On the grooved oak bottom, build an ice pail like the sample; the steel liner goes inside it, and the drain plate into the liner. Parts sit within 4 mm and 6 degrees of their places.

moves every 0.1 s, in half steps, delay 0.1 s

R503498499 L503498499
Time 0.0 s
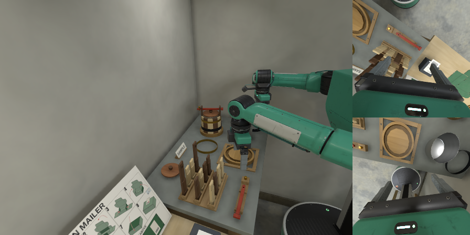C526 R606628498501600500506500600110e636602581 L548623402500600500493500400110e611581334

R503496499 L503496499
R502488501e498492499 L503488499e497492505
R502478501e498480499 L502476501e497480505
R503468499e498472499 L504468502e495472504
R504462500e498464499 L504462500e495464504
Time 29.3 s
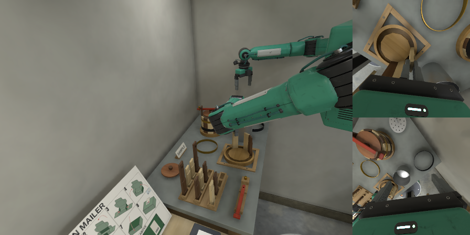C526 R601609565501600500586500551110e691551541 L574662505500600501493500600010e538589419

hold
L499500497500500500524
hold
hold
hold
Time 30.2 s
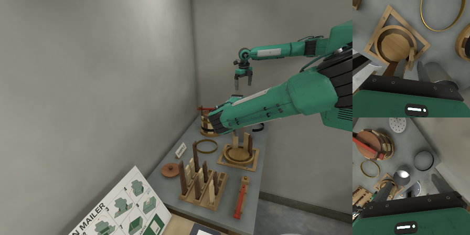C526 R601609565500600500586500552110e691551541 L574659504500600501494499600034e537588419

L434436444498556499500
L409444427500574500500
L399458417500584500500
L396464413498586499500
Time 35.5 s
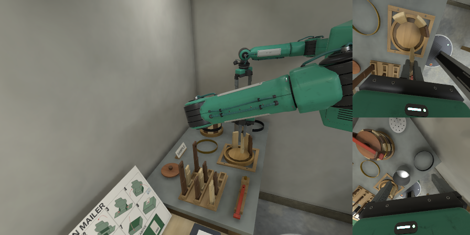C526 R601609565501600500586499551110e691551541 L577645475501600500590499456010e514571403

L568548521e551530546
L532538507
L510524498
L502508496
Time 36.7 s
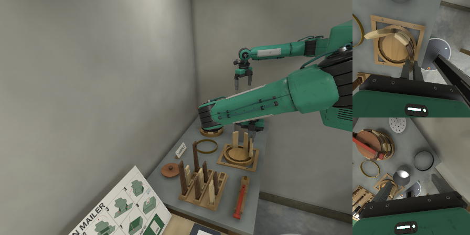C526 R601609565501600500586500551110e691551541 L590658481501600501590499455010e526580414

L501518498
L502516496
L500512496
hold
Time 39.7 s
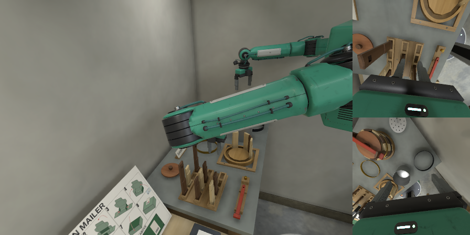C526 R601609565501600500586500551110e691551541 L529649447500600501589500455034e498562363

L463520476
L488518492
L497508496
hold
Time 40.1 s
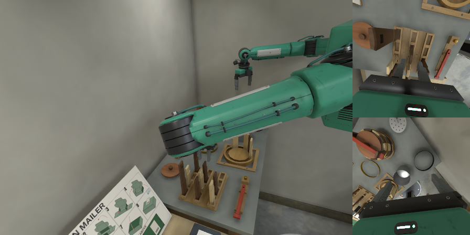C526 R600609565501600500586499551110e691551541 L518652440500600501589500455034e498562355

hold
hold
hold
L501520498
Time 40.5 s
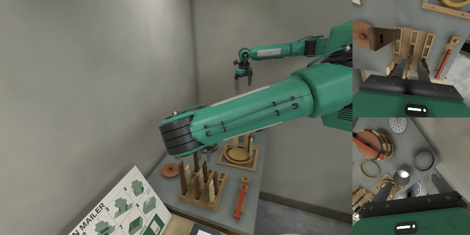C526 R600609565501600500586499552110e691551541 L518652440500600500589500455034e498562355

L501540498
L501546498
L503540499500500500466
L501522498
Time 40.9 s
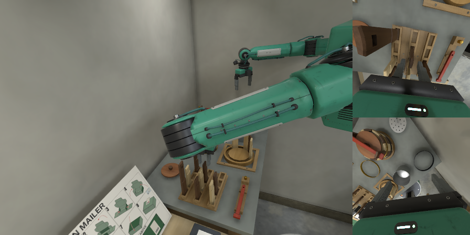C526 R600609565501600500586499551110e691551541 L518660440500600500589500455032e499566357

hold
hold
L501494498
L501472498e495482502
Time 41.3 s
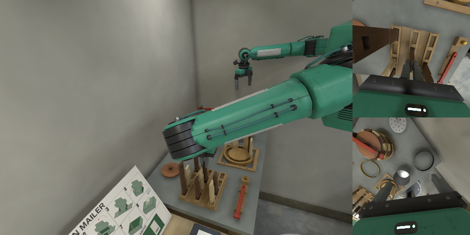C526 R601609565501600500586499552110e691551541 L518662440500600500589500455010e499567357

L504442502500498500500
L512414511500484500500
L523404525500466500500
L537436546500442500500
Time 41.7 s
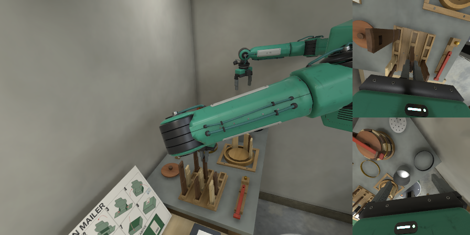C526 R600609565501600500586499551110e691551541 L519651441500600501592500460010e498561356

L550478566500422500500
L555502573500412500500e516530582
L556510576500410500500e522532585
L556512571500410500500e526536581
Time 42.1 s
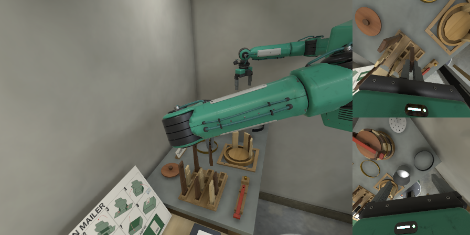C526 R600609565501600500586499551110e691551541 L529643454500600500599500513010e499563369

L557512569502410501500
L556510571502410501500
L556512571500412500500
L556512571500410500500
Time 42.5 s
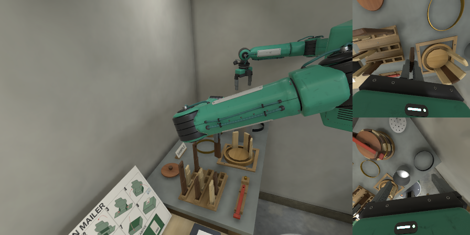C526 R601609565501600500586499552110e691551541 L541646471501600500568499573010e506572386

L556512571502410501500
L554512570502412501500
L552512569502412501500
L555512568500410500500
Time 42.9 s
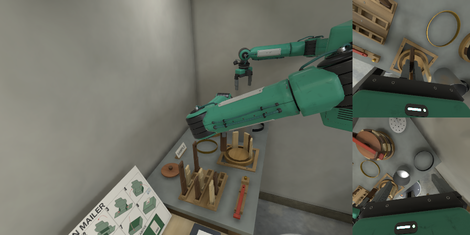C526 R601609565501600500586499551110e691551541 L553649488501600500506500600010e517580401

L550514564500416500500
L536522543502442501500
L517526520502470501500
L504518505503488499500
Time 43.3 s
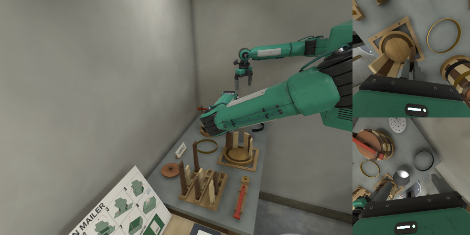C526 R601609565500600500586500551110e691551541 L564653501501600500450500587010e530586414

L498506499501496498500
L499498497500498500500
hold
hold
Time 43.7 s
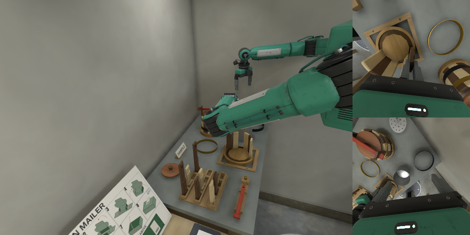C526 R600609565501600500586499552110e691551541 L564656502501600501445500583010e532588415

hold
L506500496
L512502495
L509508496
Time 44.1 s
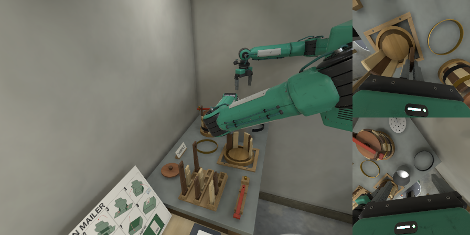C526 R601609565500600500586500551110e691551541 L565656502501600501445500583010e532588415

L504512497502498501500
L502516496
L500518496500500500500
L497516496
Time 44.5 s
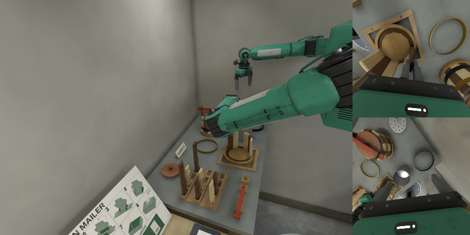C526 R601609565500600500586500551110e691551541 L566659502501600501444500583010e533589415

L499512497
hold
L499502497
L499502497
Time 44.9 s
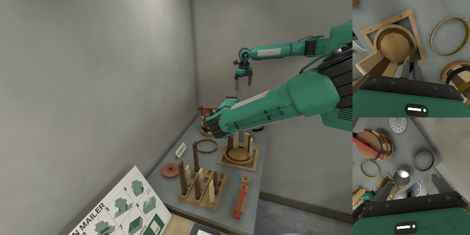C526 R601609565500600500586500552110e691551541 L566662502501600501444500583010e534590415

hold
L499498497
hold
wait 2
L499498497500500500524
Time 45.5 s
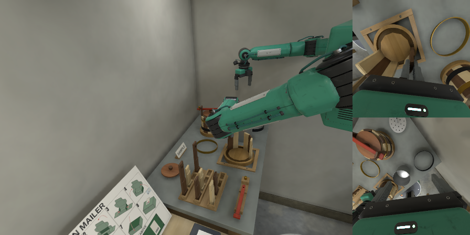C526 R601609565501600500586500552110e691551541 L566662502501600500444500583010e534590415

hold
hold
hold
hold
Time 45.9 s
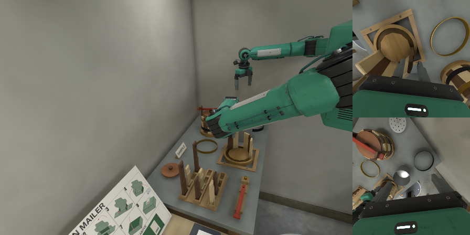C526 R601609565501600500586500551110e691551541 L566662502501600500444500583034e534590415

L500480496
L500456491502504501500
L487442469502526501500
L473440439500554500500
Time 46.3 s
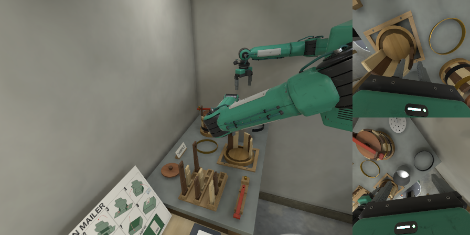C526 R601609565500600500586500552110e691551541 L566656501501600501448499585034e532588414

L462458416499572497500
L459484405498580499500
L457496404500586500500
L457500404500586500500
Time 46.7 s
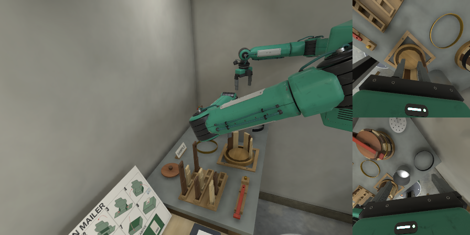C526 R600609565501600500586499552110e691551541 L557649483501600501500499600034e518582401

L457498404498586499500
L459498405498586499500
L458498402500586500500
L457498404500584500500e463458418
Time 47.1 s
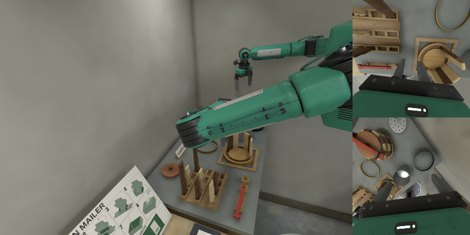C526 R601609565500600500586500551110e691551541 L548649463501600501562499579034e507576383

L457498404500586500500
L459500405500586500500
L458498407500584500500
L458498407498584499500
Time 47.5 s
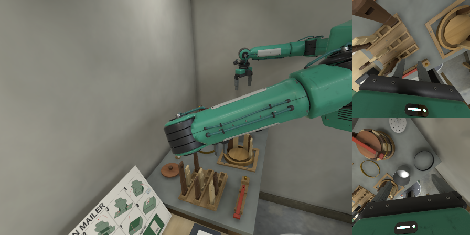C526 R601609565501600500586500551110e691551541 L537649440500600501599499517034e499565358

L460498408498584499500e492458419
L460500410500582500500e496458419
L471510434500560500500
L487522464500532500500
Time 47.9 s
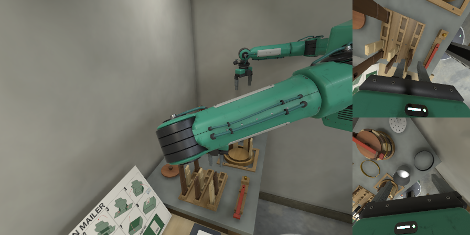C526 R600609565501600500586499551110e691551541 L529649423501600501593500465034e498558343

L496518487500514500500
L498508495
L501502498
hold
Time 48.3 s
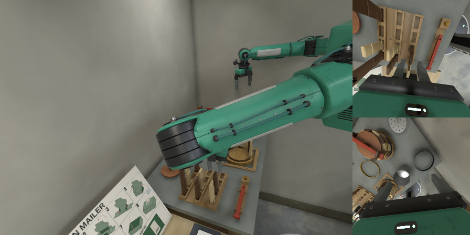C526 R600609565501600500586499551110e691551541 L527652420501600501589500455034e498558339

L501498498
hold
L501500498
L503516499
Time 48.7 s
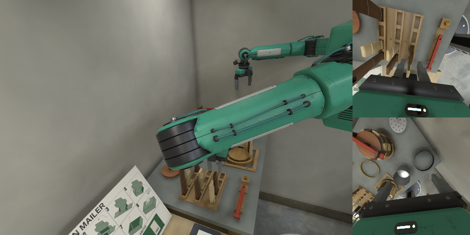C526 R600609565501600500586499552110e691551541 L527652420501600501590500455034e498558339

L503534499
L501542498
L501542498499500502466
L501528498
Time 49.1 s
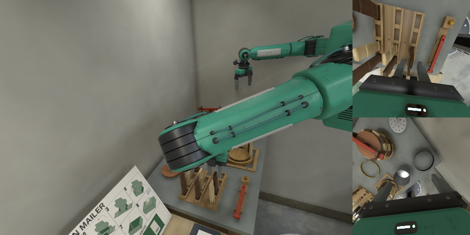C526 R600609565501600500586499551110e691551541 L527660420501600500590500456034e499561341

hold
hold
L503496499
L503476499
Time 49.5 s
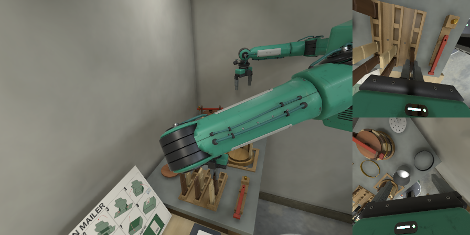C526 R600609565501600500586499552110e691551541 L527663420500600500590500456010e499563342

L502450501
L511424510501504498500e492466498
L528410521501508498500e490464515
L554432548500514500500e490486555
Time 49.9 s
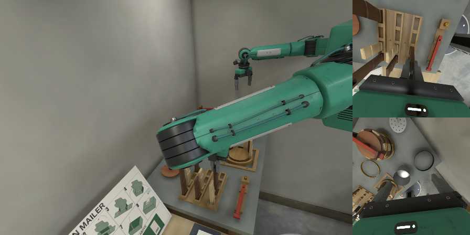C526 R600609565501600500586499551110e691551541 L529650422501600501589500454010e498559341

L580476572500520500500e496516601
L591502587500524500500e505532626
L592512587500524500500e514532631
L594516584500524500500
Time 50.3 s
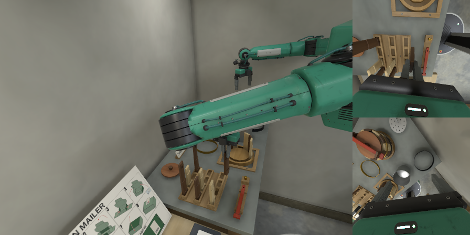C526 R600609565501600500586499551110e691551541 L546645438501600500580500440010e497560359

L594516584502524501500
L594514584502524501500
L592514583501524498500
L591516582501524498500
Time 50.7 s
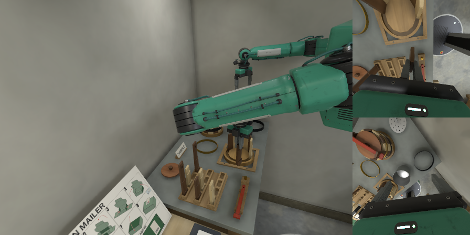C526 R601609565501600500586499552110e691551541 L567649457500600500568500427010e505567387

L585518579502524501500e562518603
L561522556502518501500
L531528527503508499500
L511522505
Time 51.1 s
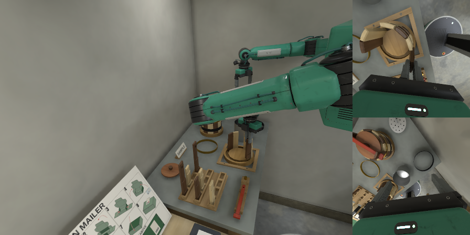C526 R601609566500600500586500551110e691551541 L583654472501600500556500417010e517572409

L501508498
L500500496500502500500
hold
hold
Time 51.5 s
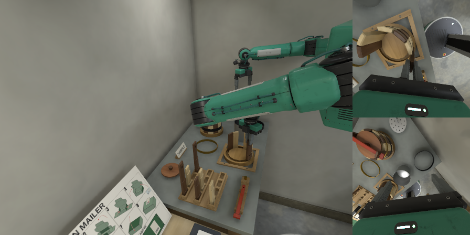C526 R600609565501600500586499552110e691551541 L584656472501600501555500417010e519574410

hold
hold
hold
L498498495
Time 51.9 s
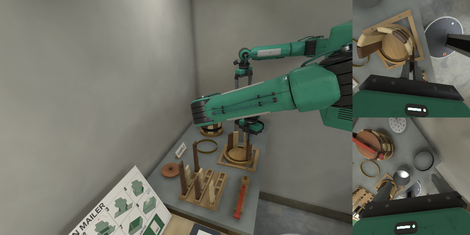C526 R601609565500600500586500551110e691551541 L584656473501600501555500417010e519574410

L498498495
hold
hold
L500498504
L500500509
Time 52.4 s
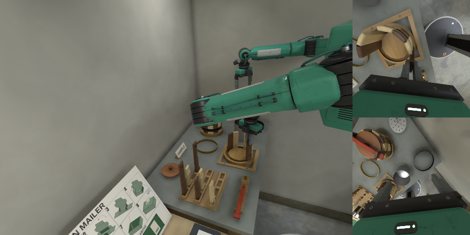C526 R601609565500600500586500552110e691551541 L583656472501600501555500417010e519574410

L502506505
L500512500
L499516497
L500518496
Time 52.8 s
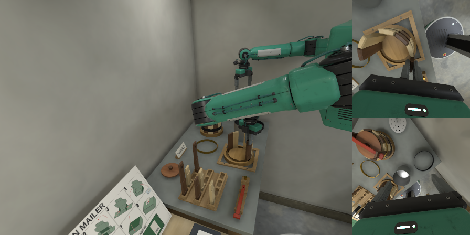C526 R601609565500600500586500551110e691551541 L584658474501600501555500417010e520575411

L500516496
L499512497
L501506498
hold
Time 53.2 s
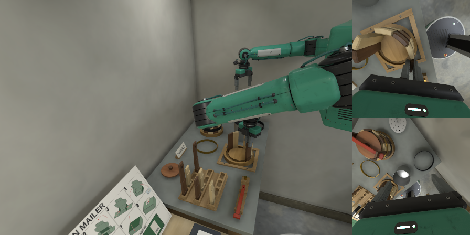C526 R601609565501600500586500552110e691551541 L583662474501600501555500417010e521577411

L500500496500500500500
hold
L500500496500500500524
hold
hold
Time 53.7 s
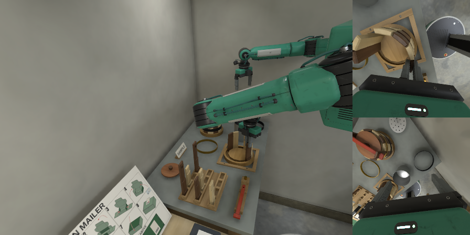C526 R601609565500600500586500551110e691551541 L584662474501600501555500417010e521577411

hold
L499494497
L497470496500494500500
L491446491500484500500
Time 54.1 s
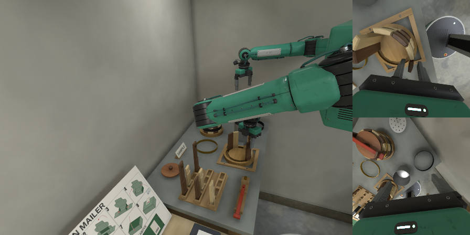C526 R601609565501600500586500552110e691551541 L583662474500600500555500417034e521577411

L469450477500456500500
L449466463500426500500
L438484455500410500500
L438492455500408500500
